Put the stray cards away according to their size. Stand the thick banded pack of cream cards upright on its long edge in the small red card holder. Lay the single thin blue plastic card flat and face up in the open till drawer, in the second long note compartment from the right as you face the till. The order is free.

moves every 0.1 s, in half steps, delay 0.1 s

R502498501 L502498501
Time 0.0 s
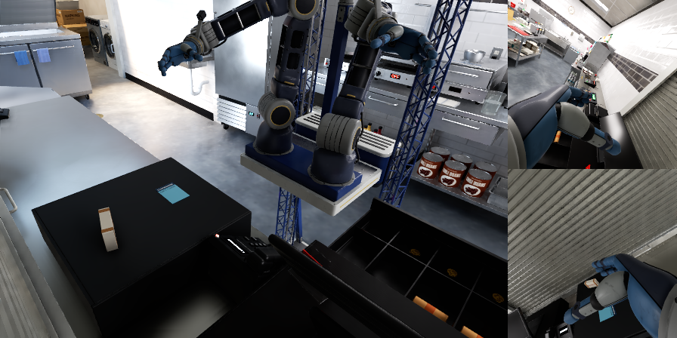C532 R455555467533514407406515469081t513490603i518589604m503590605r489590602e540521534 L569530400455515412411488544081t513510603i518411604m503411605r489410602e602536525

Lt500501500i500498500
Lt500507497i500492496m500495498r500498499
Lt500514493i500486492m500490494r500492496
Lt499517489i500481487m500483488r500488493
Lt500514488i500485489m500487490r500483488
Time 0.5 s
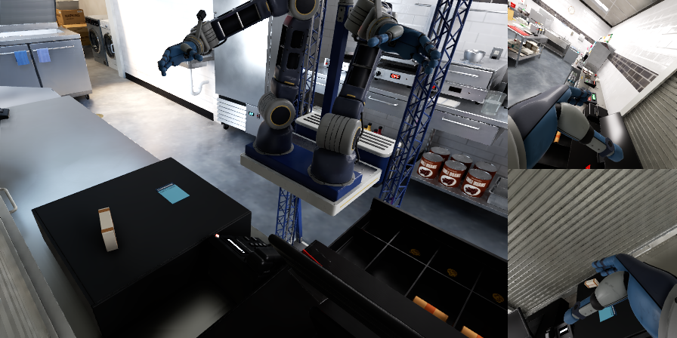C532 R455555467533514407406515469081t513490603i518589604m503590605r489590602e540521534 L569530400455515412411488543081t513523597i518399599m503401599r489403599e602536525

Lt500508492i500491491m500491493
Lm500494495r500492493
Lt500501498m500496497r500496497
Lt500501500i500501501m500499500r500501500
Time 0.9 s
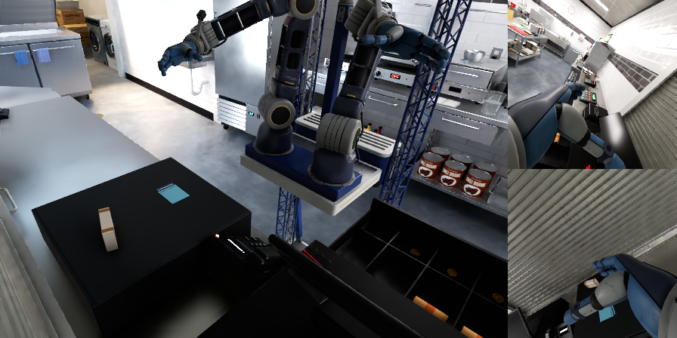C532 R455555467533514407406515469081t513490603i518589604m503590605r489590602e540521534 L569530400455515412411488543081t513530590i518391590m503391592r489390589e602536525

L490506500501504498500t500494506i500511508m500510508r500505504
L470516494505510496500t500492508i500503503m500502502
L448528488510518492500t500492505i500503502m500502500r500505504
L428538484514524487500t500500499i500504503m500505503r500505504
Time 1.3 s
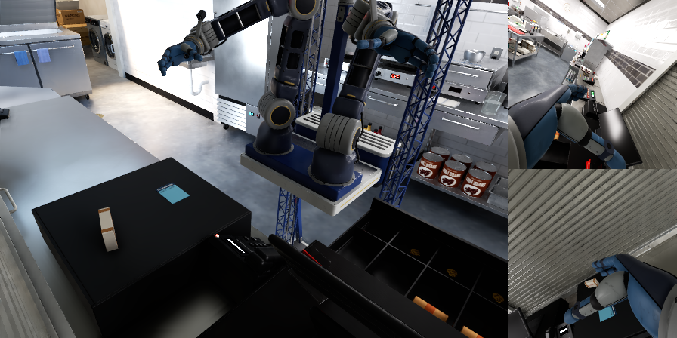C532 R455555467533514407406515469081t513490603i518589604m503590605r489590602e540521534 L565532399451518415413489548081t512525595i518396595m503395595r489394592e602535524

L418542482515526486500t500501499m500504504r500505504
L412544483516526484500t500501500m500503503
L411544484517526483500t500498501m500502502
L410544486517526483500t500497502
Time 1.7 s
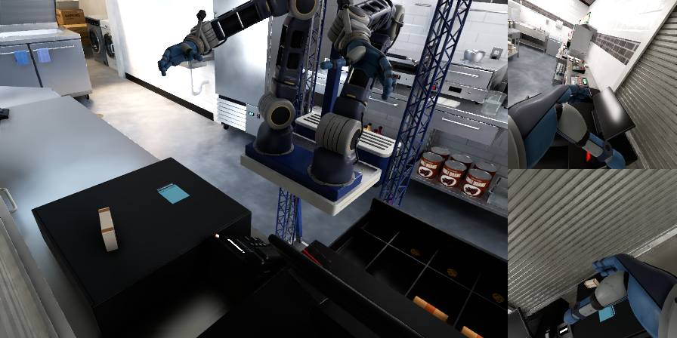C532 R455555467533514407406515469081t513490603i518589604m503590605r489590602e540521534 L546543396439534428422492563081t513524595i518400598m503398598r489400596e601531514

L410544486517526483500t500495503i500504502m500503501
L409546488515524481500t501483507i500511504m500507502
L409544488515522481500t500497502i500501501m500501501
L409544490515522481500t500503499i500496498m500498500
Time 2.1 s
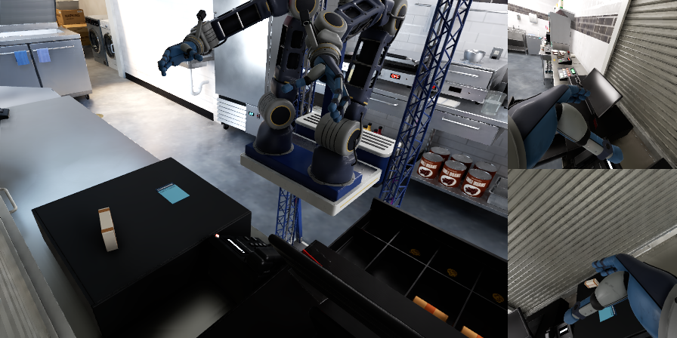C532 R455555467533514407406515469081t513490603i518589604m503590605r489590602e540521534 L525553393433551446434493575081t513514600i518407601m503403600r489400596e596525501

L409544490514520480500
L409544490513518482500
L408546492511518484500
L408546492510516482500
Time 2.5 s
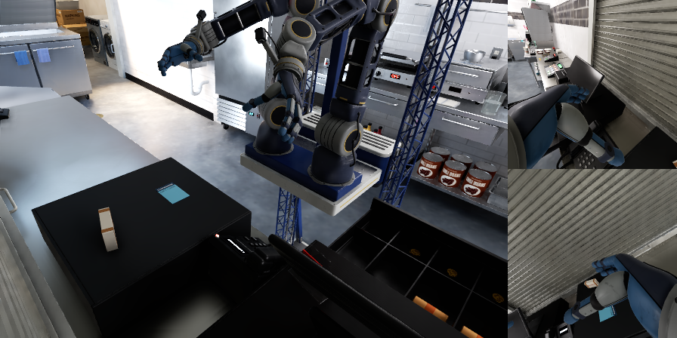C532 R455555467533514407406515469081t513490603i518589604m503590605r489590602e540521534 L504564391435565461445494583081t513520598i518401598m503400600r489400596e583521487

L408544492510514482500
L407544494509514484500
L407546494506512485500
L407546494505510486500
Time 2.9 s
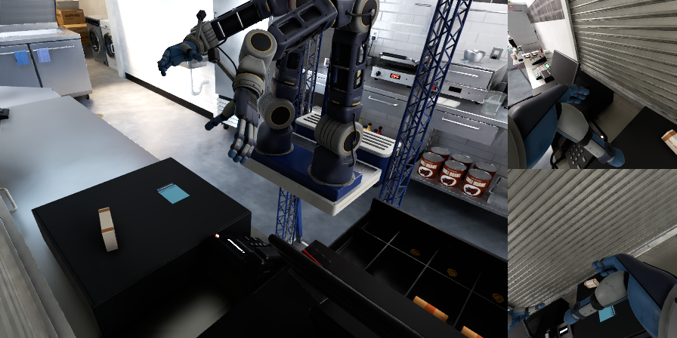C532 R455555467533514407406515469081t513490603i518589604m503590605r489590602e540521534 L481576390442577474454495589081t513520598i518401598m503400600r489400596e561521474

L408546492504508488500
L410548493504506488500
L408548492502506490500
L409546490500506490500
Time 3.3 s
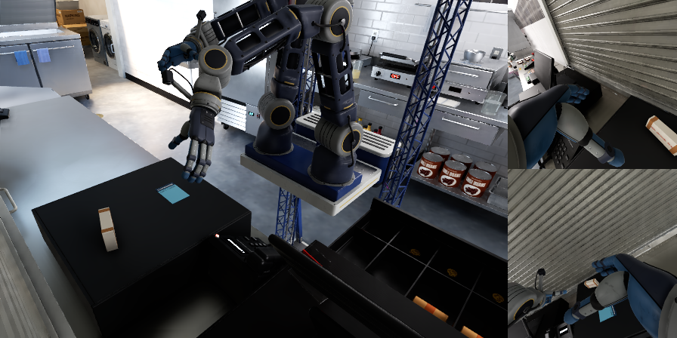C532 R455555467533514407406515469081t513490603i518589604m503590605r489590602e540521534 L460587388448583479458496591081t513521598i518401598m503400600r489400596e542528464

L411546492498504492500
L410548493497502493500
L411548492496502492500
L416544491495502494500
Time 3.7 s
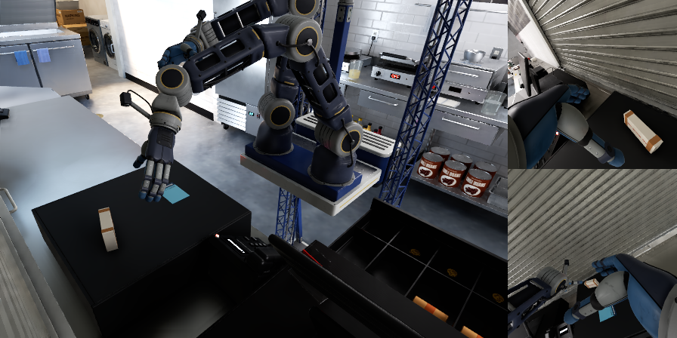C532 R455555467533514407406515469081t513490603i518589604m503590605r489590602e540521534 L443597386453586479460500592081t513521598i518401598m503400600r489400596e528536458

L432536492495500497500
L453526494497500498500
L475514497
L492502502
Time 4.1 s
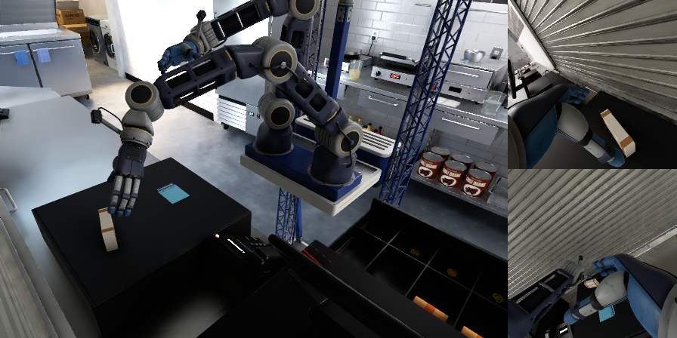C532 R455555467533514407406515469081t513490603i518589604m503590605r489590602e540521534 L429605384456587478461504592081t513521598i518401598m503400600r489400596e514548454

hold
hold
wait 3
L504496501
hold
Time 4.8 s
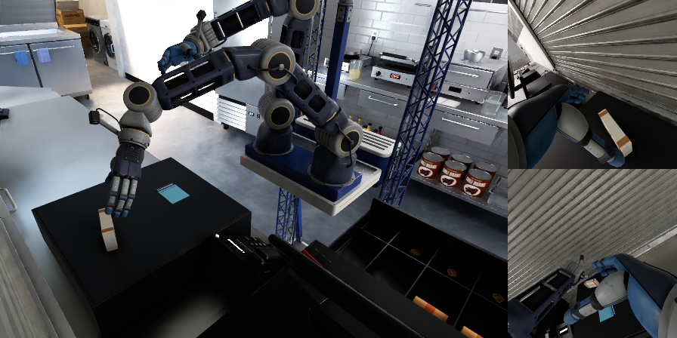C532 R455555467533514407406515469081t513490603i518589604m503590605r489590602e540521534 L429605384455587477461504592081t513521598i518401598m503400600r489400596e513549454

L504496501
hold
hold
L492520497
L481542492
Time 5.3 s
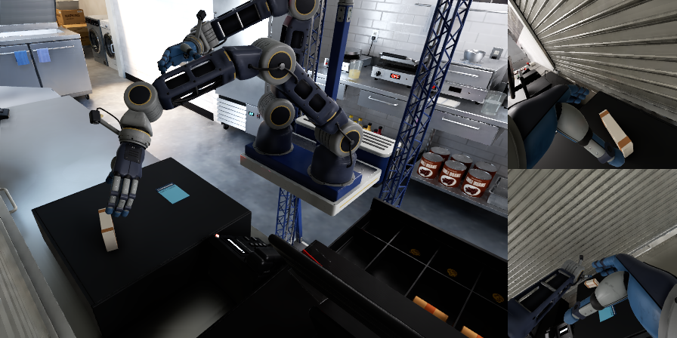C532 R455555467533514407406515469081t513490603i518589604m503590605r489590602e540521534 L429605384455587477461504592081t513521598i518401598m503400600r489400596e513550453

L480554494
L486552495
L492544497
L497534498
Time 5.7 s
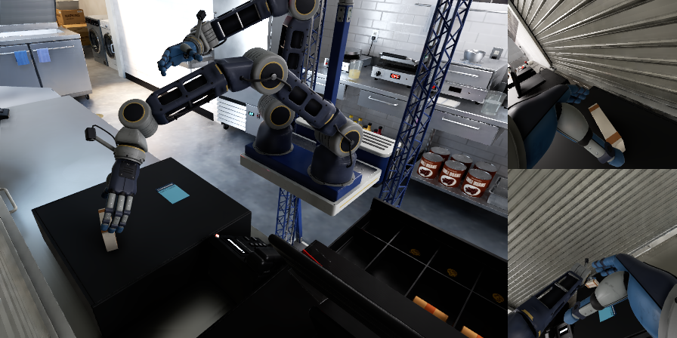C532 R455555467533514407406515469081t513490603i518589604m503590605r489590602e540521534 L425616382455587477461504592081t513521598i518401598m503400600r489400596e508556451

L500518500
hold
hold
hold
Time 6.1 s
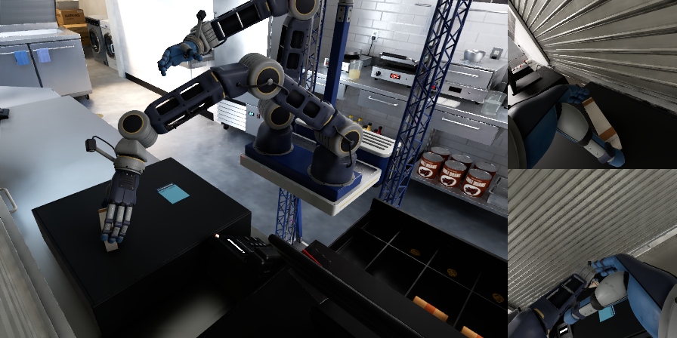C532 R455555467533514407406515469081t513490603i518589604m503590605r489590602e540521534 L424620382455587477461504592081t513521598i518401598m503400600r489400596e507557451

Lt501501500m500511504
Lt500493504m500515503
Lt500486506m500515503
Lt498483505m500514502
Lt498483504m500512502
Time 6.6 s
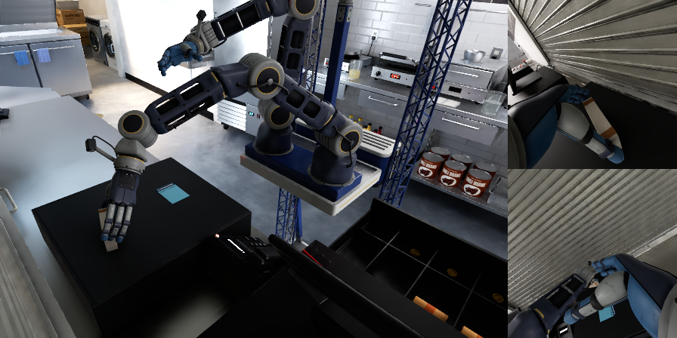C532 R455555467533514407406515469081t513490603i518589604m503590605r489590602e540521534 L424620382455587477461504592081t513515601i518401598m503414603r489400596e507557451

Lt495485502m500513501
Lt494488501
Lt495490501
Lt498490501
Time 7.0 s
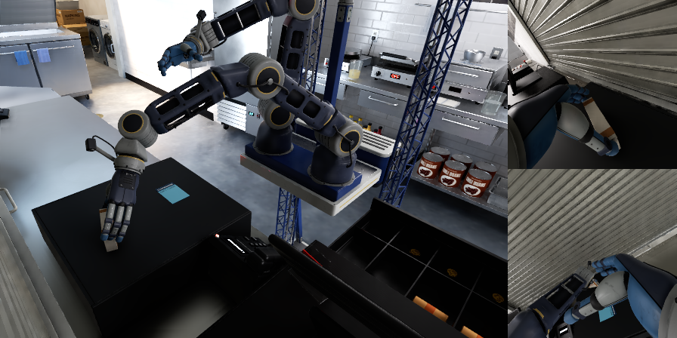C532 R455555467533514407406515469081t513490603i518589604m503590605r489590602e540521534 L424620382455587477461504592081t508509602i518401598m503414604r489400596e507557451

Lt501489502
Lt502489502
hold
hold
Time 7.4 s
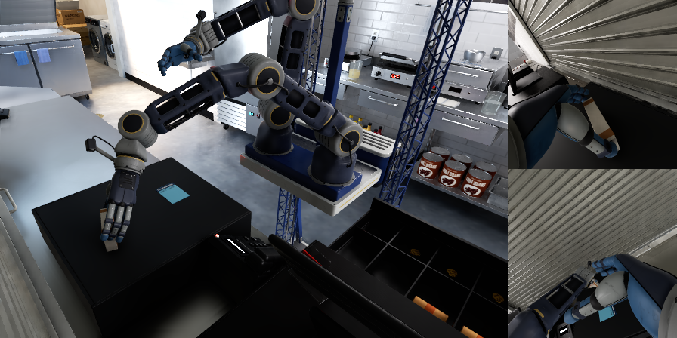C532 R455555467533514407406515469081t513490603i518589604m503590605r489590602e540521534 L424620382455587477461504592081t509509602i518401598m503414604r489400596e507557451

hold
L501500503
hold
hold
hold
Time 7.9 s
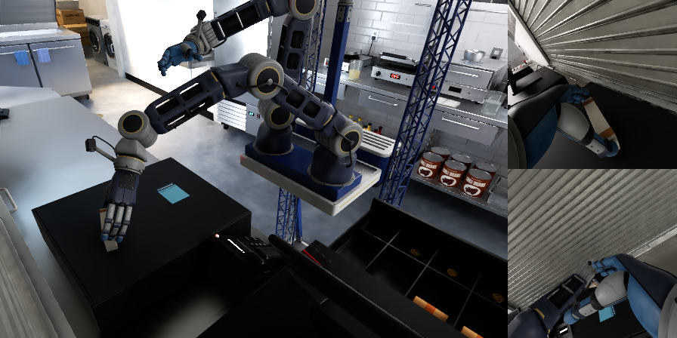C532 R455555467533514407406515469081t513490603i518589604m503590605r489590602e540521534 L424620382456587477461504592081t510509602i518401598m503414604r489400596e507558451

L505476503e503492507
L510452502
L520434502
L536432501
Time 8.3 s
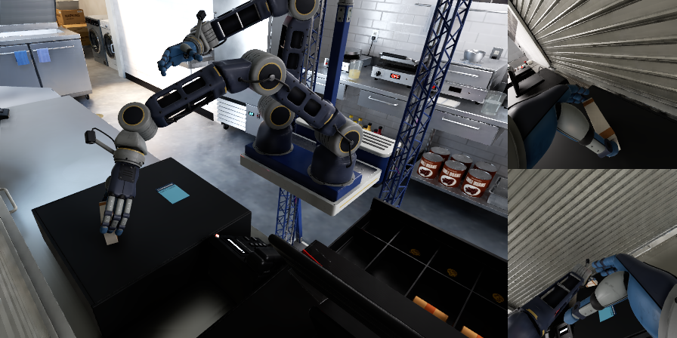C532 R455555467533514407406515469081t513490603i518589604m503590605r489590602e540521534 L426612382455587477461504592081t510509602i518401598m503414604r489400596e510554453

L562446502500498500500
L585466503
L600482504500496500500
L606492505500494500500
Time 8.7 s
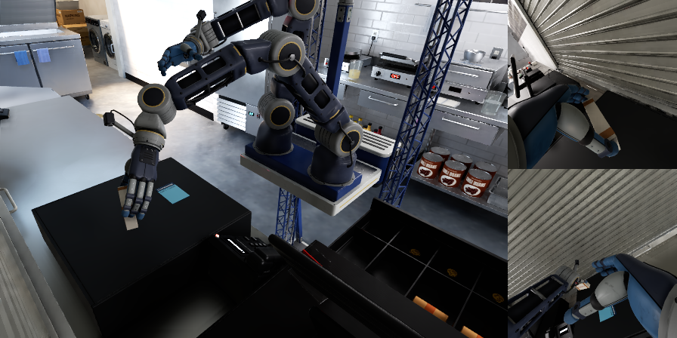C532 R455555467533514407406515469081t513490603i518589604m503590605r489590602e540521534 L440604383455586477460504591081t510509602i518401598m503414604r489400596e519544455

L609496505
L609496505500496500500
L609496505
L606496505501496498500
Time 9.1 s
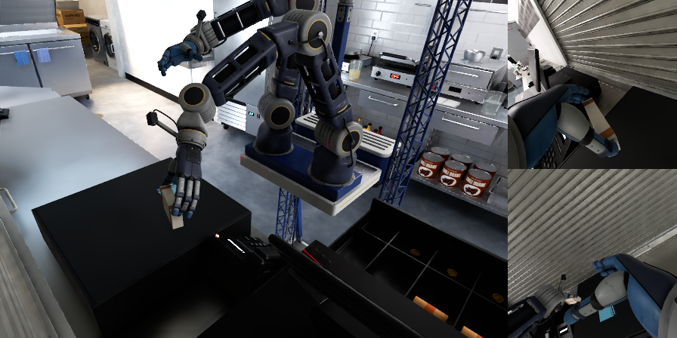C532 R455555467533514407406515469081t513490603i518589604m503590605r489590602e540521534 L463604383456586475457504590081t510509602i518401598m503414604r489400596e534532460

L607496504501496498500
L607496504502496501500
L609496505502496501500
L608496506501496498500
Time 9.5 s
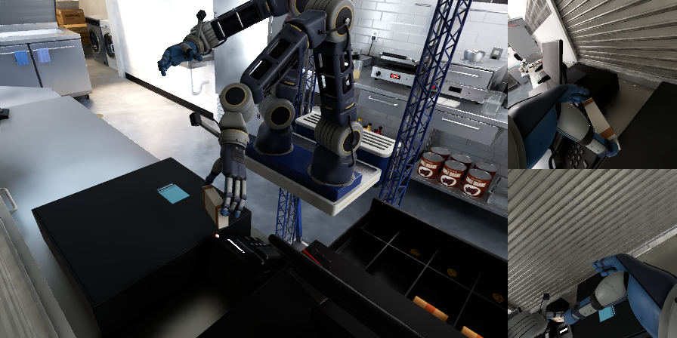C532 R455555467533514407406515469081t513490603i518589604m503590605r489590602e540521534 L489603384456586475454503589081t510509602i518401598m503414604r489400596e552524467

L606496505501494498500
L607496504
L609496505500496500500
L608496502500496500500
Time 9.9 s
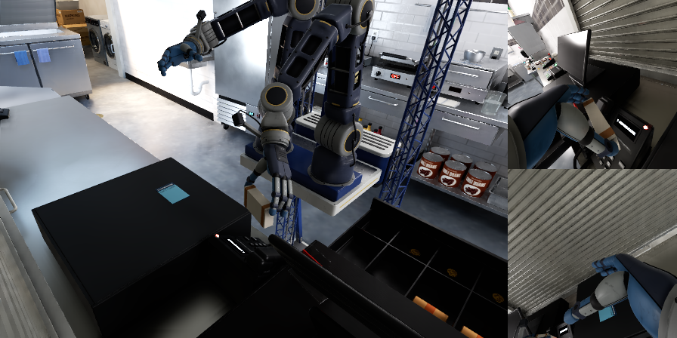C532 R455555467533514407406515469081t513490603i518589604m503590605r489590602e539521534 L510603384458587474452503587081t510509602i518401598m503414604r489400596e562521472

L602498490500496500500
L593500475500496500500
L575502455500496500500
L558502438500496500500
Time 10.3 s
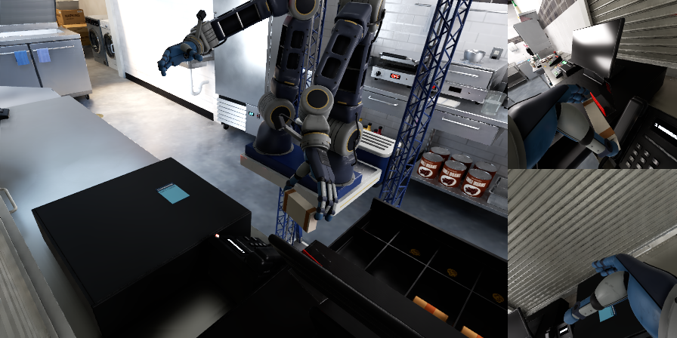C532 R455555467533514407406515469081t513490603i518589604m503590605r489590602e540521534 L531603380458586472449503586081t510509602i518401598m503414604r489400596e571520476

L544504426
L529504423500498500500
L510506426
L491506435498498499500
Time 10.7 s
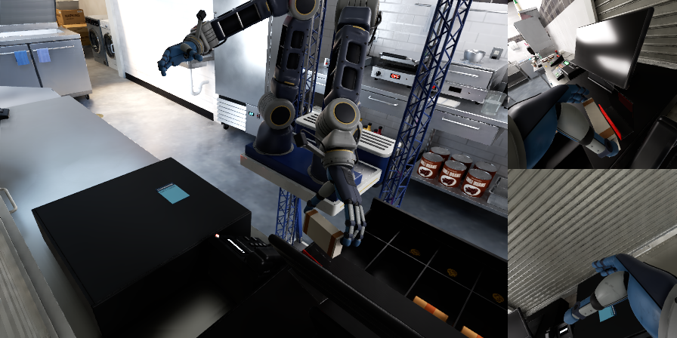C532 R455555467533514407406515469081t513490603i518589604m503590605r489590602e540521534 L538605361459587472447502585081t510509602i518401598m503414604r489400596e563522464

L480504452
L477502470
L485500487e482506487
Le490502498
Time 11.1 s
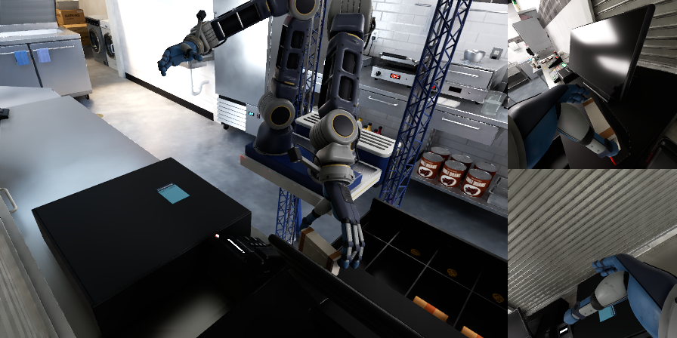C532 R455555467533515407406515469081t513490603i518589604m503590605r489590602e540521534 L534606354459587471447503585081t510509602i518401598m503414604r489400596e559525458

hold
hold
L500514500497498501500
L498528499494498501500
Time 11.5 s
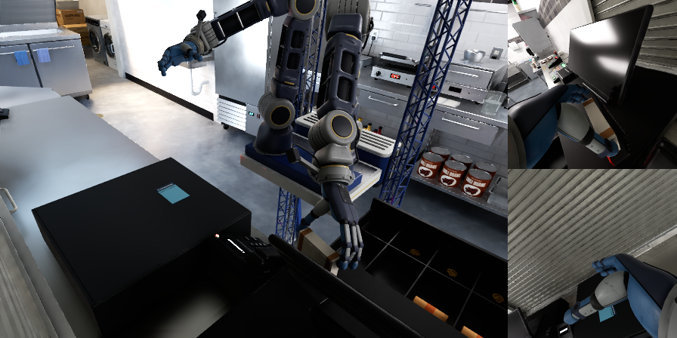C532 R455555467533514407406515469081t513490603i518589604m503590605r489590602e540521534 L534606354459586471447503584081t510509602i518401598m503414604r489400596e558525457

L496532502e420520503
L499528504e405530507
L502524504500498500500e402536508
L503522502e420536503
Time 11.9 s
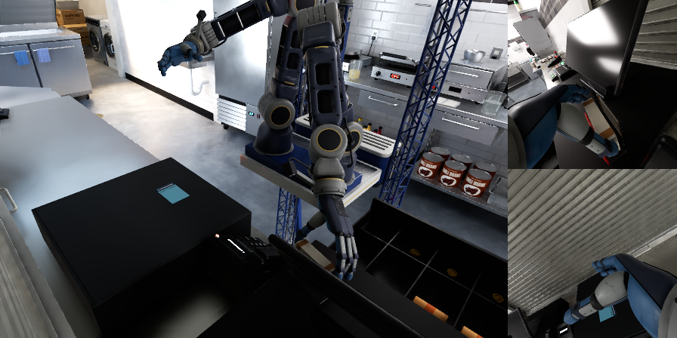C532 R455555467533514407406515469081t513490603i518589604m503590605r489590602e540521534 L533614353459586469446505584081t510509602i518401598m503414604r489400596e542529458

L504522501e441532498
L504520501e456528494
L502512501e475516497
Le491506499
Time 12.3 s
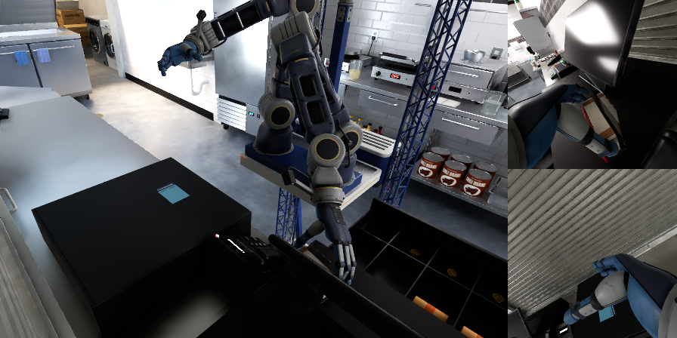C532 R455555467533514407406515469081t513490603i518589604m503590605r489590602e540521534 L533619353459586469446505584081t510509602i518401598m503414604r489400596e527537458

hold
hold
Lt500492502m500510501
Lt500497501m500503500
Lt500501499i500499499m500499500r500499499
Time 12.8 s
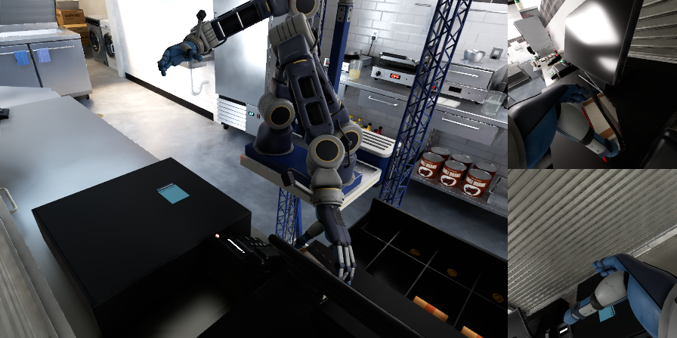C532 R455555467533514407406515469081t513490603i518589604m503590605r489590602e540521534 L533619353459586469446505584081t510510602i518401598m503415604r489400596e527537458

Lt499503499i500496498m500497500r500496497
Lt501505498i500494496m500495500r500494496
Lt503510496m501485493r500497498
Lt499508497i500501500m501487494r500502501
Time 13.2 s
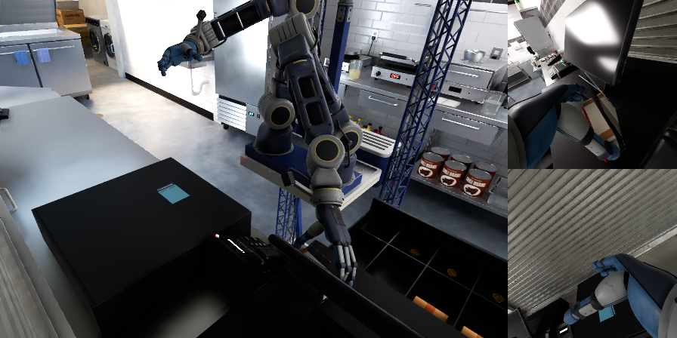C532 R455555467533514407406515469081t513490603i518589604m503590605r489590602e540521534 L533619353459586469446505584081t511516600i518396595m503407603r489395593e527537458

Lt499505498i500504503
Lt501502499m500498499
Lr500501501
hold
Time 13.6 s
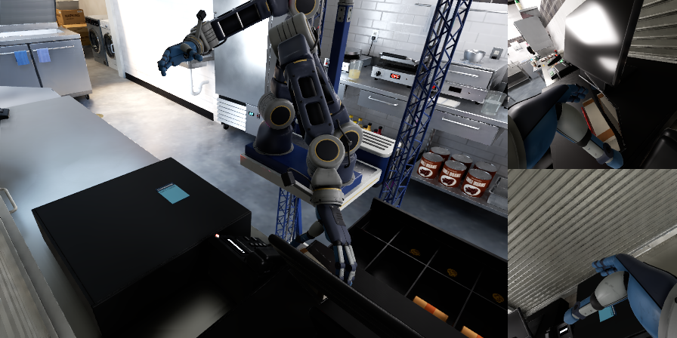C532 R455555467533514407406515469081t513490603i518589604m503590605r489590602e540521534 L533619353459586469446505584081t512522597i518400598m503399598r489398595e527537458

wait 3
L503496502
L507482505
L511466508
L520460514e583454514
L525460517e609452512
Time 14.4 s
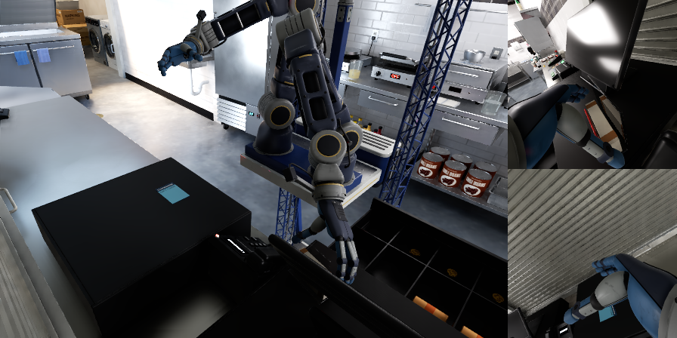C532 R455555467533514407406515469081t513490603i518589604m503590605r489590602e540521534 L534614354459586469446505584081t512522597i518400598m503399598r489398595e538530460

L525466517e593464513
L523476516e557480513
L514492512e524492507
L505496506e508498503
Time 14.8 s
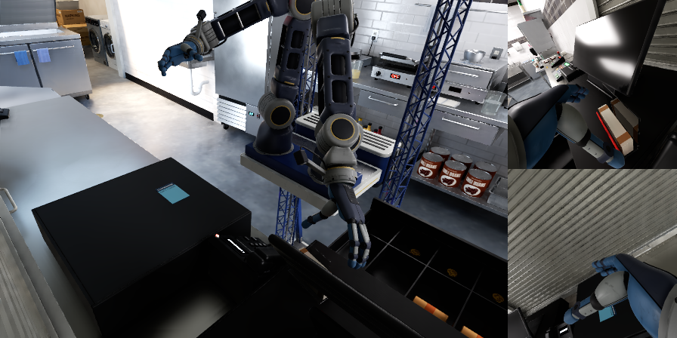C532 R455555467533514407406515469081t513490603i518589604m503590605r489590602e539521534 L539608357459586469446505584081t512522597i518400598m503399598r489398595e551525462

Le502500501
Le500500500
Le500500500
hold
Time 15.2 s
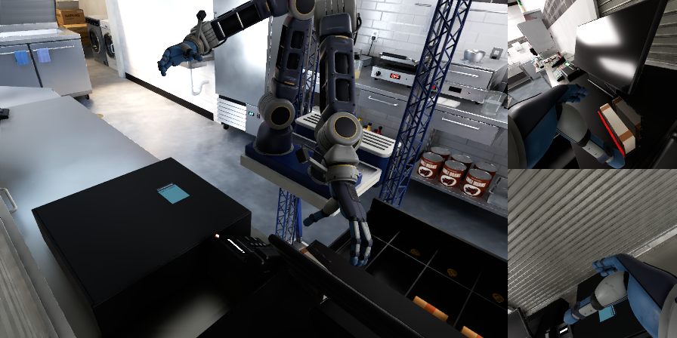C532 R455555467533515407406515469081t513490603i518589604m503590605r489590602e540521534 L539608358459586469446505584081t512522597i518400598m503399598r489398595e552525462

hold
L496484519499508497500t500498501i500506504m500506504r500506504
L487468540498516492500t500488506i500512507m500512507r500512507
L472456558496524488500i500513507m500512506r500513506
L455452568495530487500i500515504m500513503r500513503
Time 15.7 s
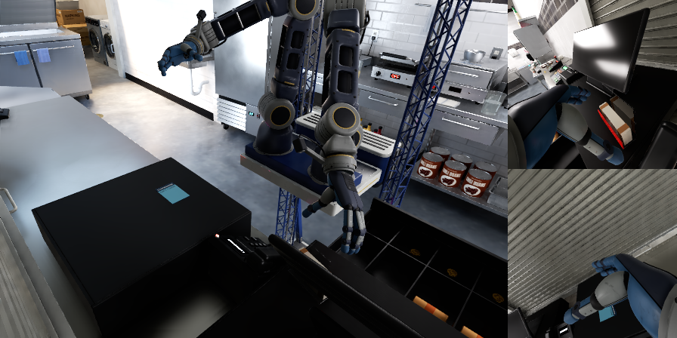C532 R455555467533514407406515469081t513490603i518589604m503590605r489590602e540521534 L536602365461588472455509589081t512514602i518409604m503409604r490409601e562522469

L441456571492532487500t500496502i500512502m500512501r500511501
L430464569489532488500t500490502i500512500m500512500r500512500
L421472565486532488500i500511500m500512500r500512500
L415480560485532487500t500492501i500511500m500512500r500512500
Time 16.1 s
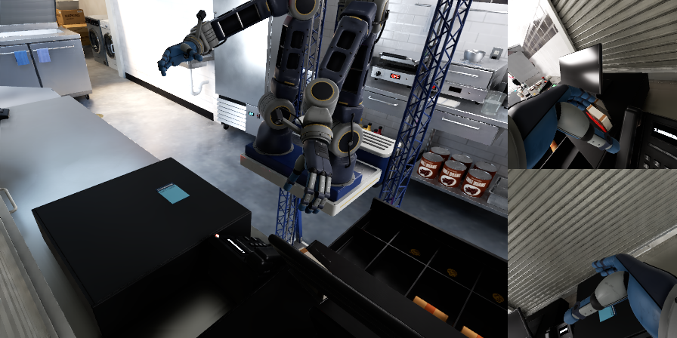C532 R455555467533514407406515469081t513490603i518589604m503590605r489590602e540521534 L521594380463589474479520596067t512503605i517426605m503424605r490424602e575520477

L410488557484532489500t500489500i500511500m500512500r500512500
L405494556482530490500t500490500i500505500m500505500r500505500
L405502553481530492500t500490500i500504500m500505500r500505500
L406508551481530492500t500491500i500502500m500503500
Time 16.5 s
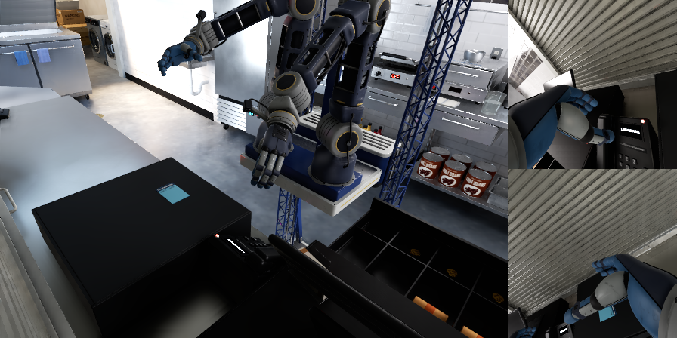C532 R455555467533514407406515469081t513490603i518589604m503590605r489590602e540521534 L500593392464588470504534594046t512492605i517435606m503434605r490434602e572520477

L407512550480530494500t500498500i500504500m500502500
L408516548480532494500t501486498i500510498m500506499
L411522548480532494500t501497500i500502500m500501500
L413524549479530495500t501483497i500507499m500505499
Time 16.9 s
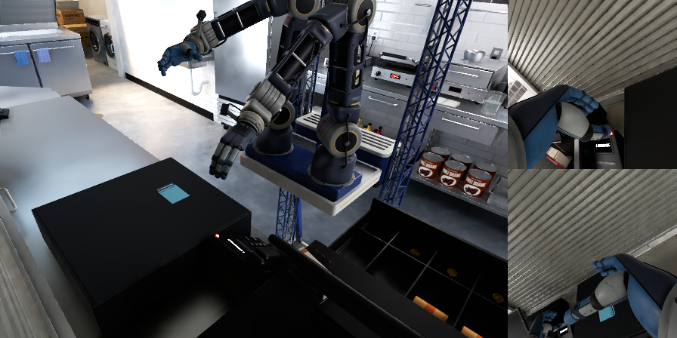C532 R455555467533514407406515469081t513490603i518589604m503590605r489590602e540521534 L482597401462586466525545586031t513483604i517442605m503438605r490436602e564521476

L415528548479530495500t500502500i500495500m500498500
L420534549479532495500i500495500
L425538548479532495500m500497501
L431540547481530496500
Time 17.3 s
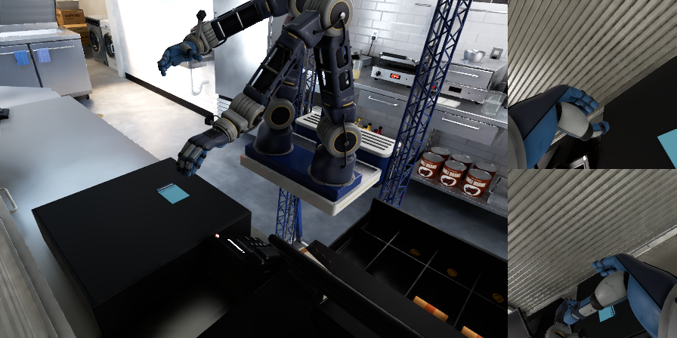C532 R455555467533514407406515469081t513490603i518589604m503590605r489590602e540521534 L463604411457582462545556570032t513482604i517438605m503437605r490436602e549524475

L438540547481530499500
L446540546483528500500
L462532534487522498500t500501500
L476520524491516499500
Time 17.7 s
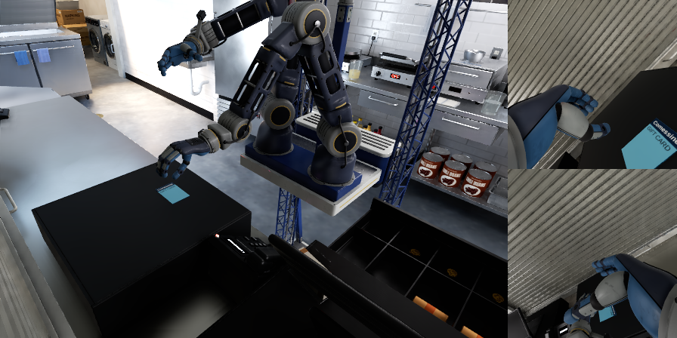C532 R455555467533514407406515469081t513490603i518589604m503590605r489590602e540521534 L450613421450578461559563551035t513484604i517437605m503436605r490436602e536529474

L489510512
hold
L502498501
hold
L502500501
L498516499
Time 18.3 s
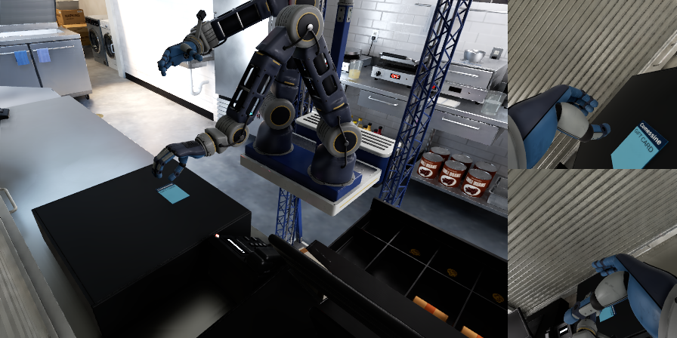C532 R455555467533514407406515469081t513490603i518589604m503590605r489590602e540521534 L447615423449577462562564546035t513484604i517437605m503436605r490436602e531531473

L497532498
L495538497
L497536498
L500528500e471518499
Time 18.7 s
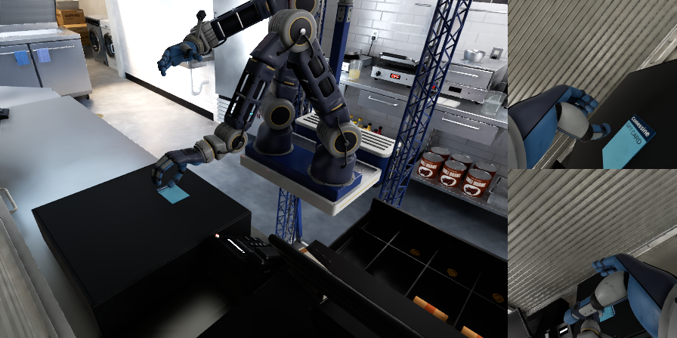C532 R455555467533514407406515469081t513490603i518589604m503590605r489590602e540521534 L446621422449577462562564546035t513484604i517437605m503436605r490436602e526534472

L503520499
L502510501
hold
hold
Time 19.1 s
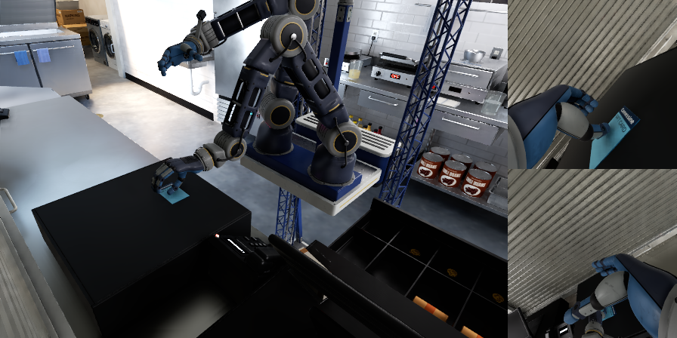C532 R455555467533514407406515469081t513490603i518589604m503590605r489590602e540521534 L446626422449577462561564546034t513483604i517437605m503436605r490436602e522537472

L505500518t500502501
L509500536
L510498548t500503501
L509498550t500504501
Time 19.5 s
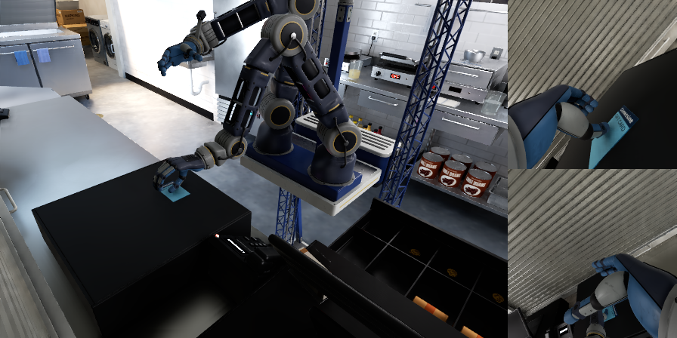C532 R455555467533514407406515469081t513490603i518589604m503590605r489590602e540521534 L447626426449577462561564546033t513482604i517437605m503436605r490436602e523536475

L511500551
L511500551t500505500
L511500551
L511500551t500506500
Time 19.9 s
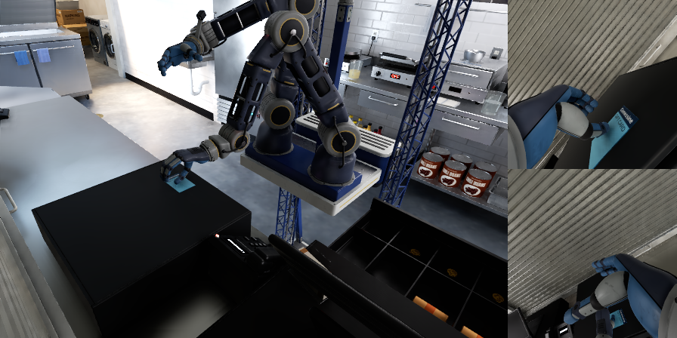C532 R455555467533514407406515469081t513490603i518589604m503590605r489590602e539521534 L448626436449577462561564546033t512482605i517437605m503436605r490436602e524535479

L511500551t500506500
L509500550
L509500543t501506501
L509498533t501506501
